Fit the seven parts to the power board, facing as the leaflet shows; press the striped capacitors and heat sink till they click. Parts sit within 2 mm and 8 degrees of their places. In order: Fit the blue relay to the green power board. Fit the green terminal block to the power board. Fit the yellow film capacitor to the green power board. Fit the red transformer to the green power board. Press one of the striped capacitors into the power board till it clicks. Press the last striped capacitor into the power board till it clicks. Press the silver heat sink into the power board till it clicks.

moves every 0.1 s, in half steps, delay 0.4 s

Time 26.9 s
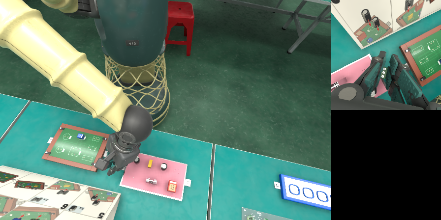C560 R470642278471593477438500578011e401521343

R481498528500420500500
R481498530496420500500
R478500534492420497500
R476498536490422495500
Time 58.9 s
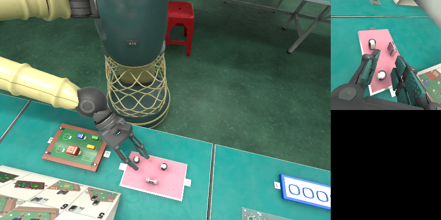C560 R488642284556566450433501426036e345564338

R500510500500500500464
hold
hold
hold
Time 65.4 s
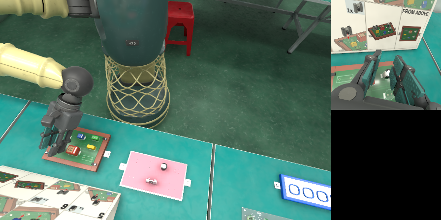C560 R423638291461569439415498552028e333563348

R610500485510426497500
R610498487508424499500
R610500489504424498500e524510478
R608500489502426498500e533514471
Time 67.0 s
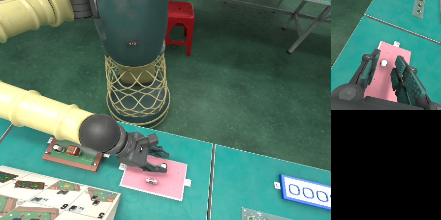C560 R506638281562578491485500401035e359580325

R502504500
hold
hold
hold
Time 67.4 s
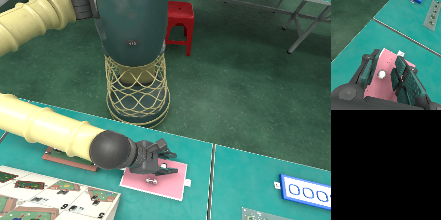C560 R514642280564576504505501400035e365588321

R500514502
R500528502
R500532500
R500526500
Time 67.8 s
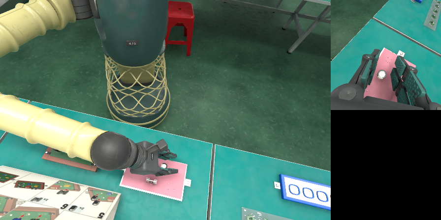C560 R514642280564576504505501400035e365588321

R500518500498500500500
R500510500498500500464
hold
hold
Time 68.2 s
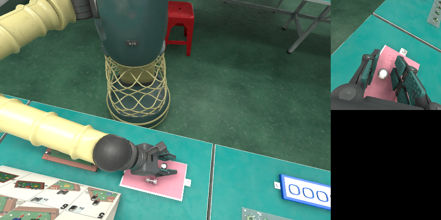C560 R514648280564576504505501400035e365590320

hold
hold
R502494500
R502486500
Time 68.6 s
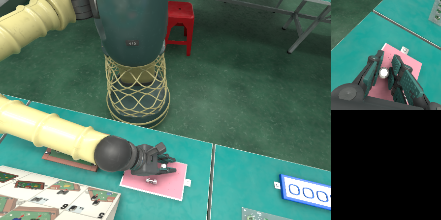C560 R514650280565576504505500400020e365592320

R498472502500502500500
R494460503500506500500
R481456504500518502500
R467462507502532504500
R455476510501546506500
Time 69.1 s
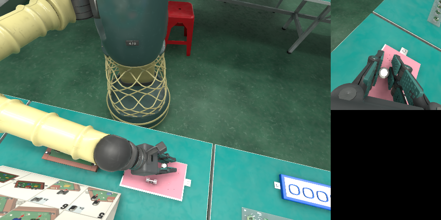C560 R514648280565576504505500400020e365591320

R447490511501554506500
R443496510501558508500
R440498512501558508500e482428534
R440500512503558506500e479460526
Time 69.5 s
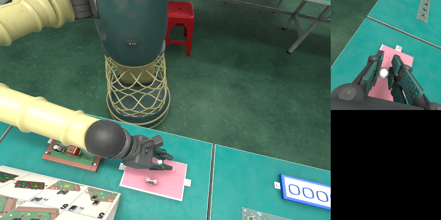C560 R508639281563577493487501401020e361581324

R435500511503564506500e480476520
R428500513505570507500
R424500514504572504500
R420500516504574504500
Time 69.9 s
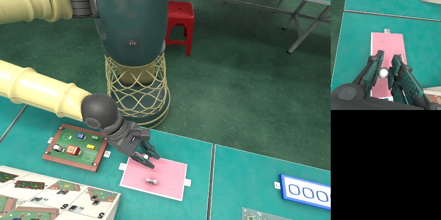C560 R498638283553580471452500412020e355564332

R418500516504576504500
R418500518504576504500
R418502520502576502500e508482505
R415500522500578502500e508486503
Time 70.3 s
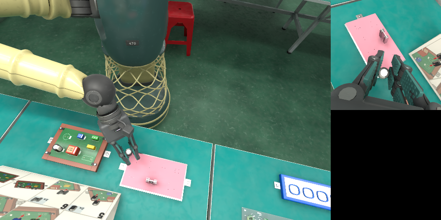C560 R480639287528582451412501452020e351558337

R415500522500576504500
R417500524500576504500
R419500526497576506500
R419500526497576506500
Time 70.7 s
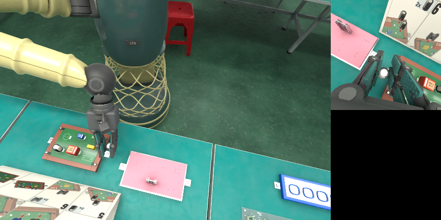C560 R464639290502583445400501499020e350553340

R421500526497578506500
R421500528497578508500e504500498
R425498529499574510500e510482505
R429500529499572510500e526448517
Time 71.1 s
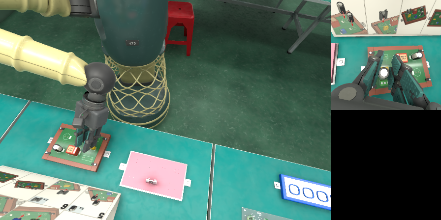C560 R446639296471582451415501552020e351550341

R441502524499564510500e540430520
R454508519501550508500e542436518
R471518513502532504500e541452512
R483526506502518502500e528480499
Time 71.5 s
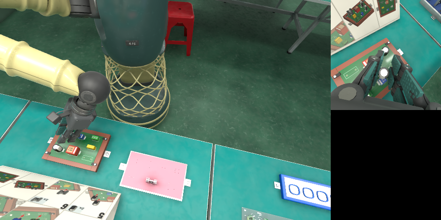C560 R427639302444579476461501592020e351548342

R496522504
R500516500
hold
hold
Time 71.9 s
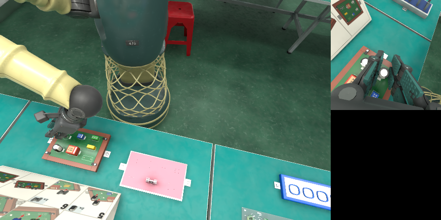C560 R418641306436576494491500600020e359535346

hold
R502500502500502500500
hold
hold
R500500500
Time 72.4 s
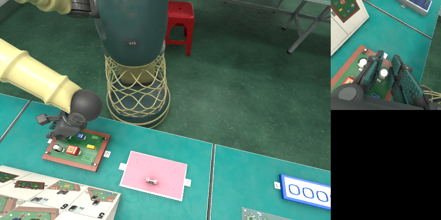C560 R417645306435576496494500600020e361535345

R500504500
R502506500
R502508500
R500506500
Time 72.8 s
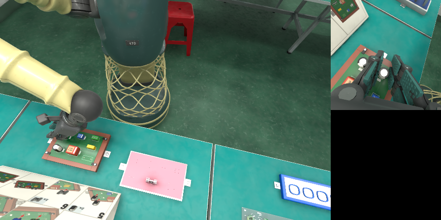C560 R417645306435576497495500600020e361535345

hold
R500502500
hold
R502502502
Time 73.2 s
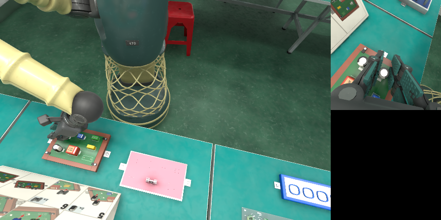C560 R417646306435576497495500600020e362536344

R502502502
R500504500
R500506500
R500506500
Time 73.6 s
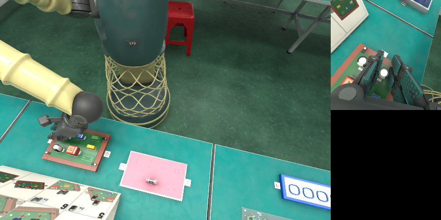C560 R417647306435576497495500600020e362536344

R500504500
R500506500
R500504500
R500500500
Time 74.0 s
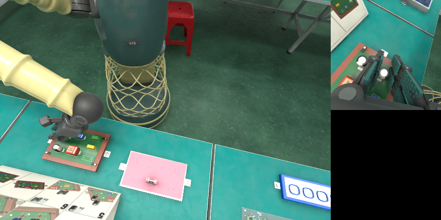C560 R417648306435576497495500600020e362536343

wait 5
R500500500500500500514
hold
hold
hold
hold
R500494502
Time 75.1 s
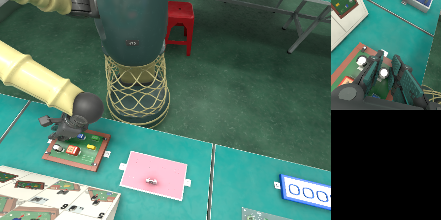C560 R417648306435576497495500600025e362536343

R500484500
R502470500
R504462498500496500500
R513464495500488498500
R525476486501474494500
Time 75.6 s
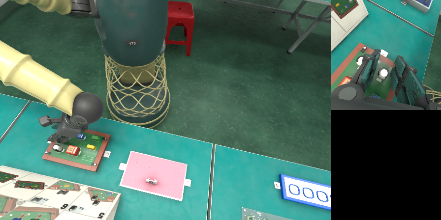C560 R417647306435576497495500600034e362536344

R543488476501456490500
R556496467503442486494e486508501
R566500462505432486500e482516496
R572502459507426487500
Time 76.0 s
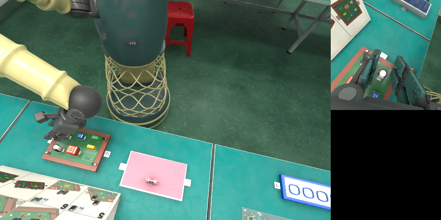C560 R418640305436577494491500600034e361533347

R579502458507424489500
R581500458507424491500
R581500458507424493500
R583502458505422494500
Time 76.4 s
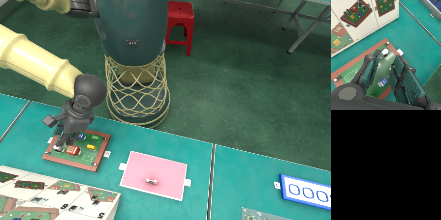C560 R429639299450582473453500588028e359534347

R584502462502422496500
R584500464498422498500
R584498466496422498500e494532483
R584500468492424497500e492536483
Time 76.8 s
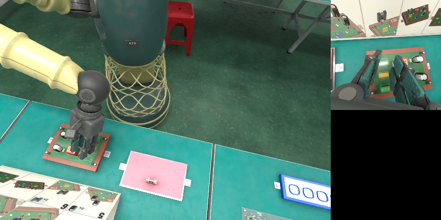C560 R444639291472586458417499555028e357537345

R583500470488424495500
R581498472487422493500
R579496474487422489500
R573498475485426486500
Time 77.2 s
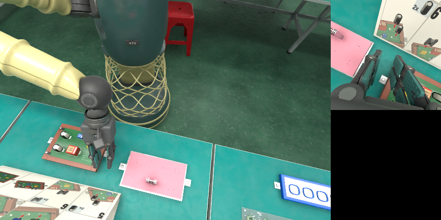C560 R464639282503587451400500494028e357542342

R563500476487436485500e494536483
R552500481489444485500e496542481
R548498483491450485500e488562477
R544502482493452485500e485590470
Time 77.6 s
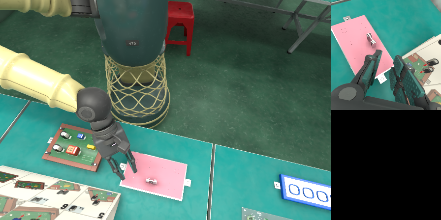C560 R480639276529583453415500447028e356550338

R540502482494454483500
R531504487495464485500
R521508490497476490500
R515510495499486494500
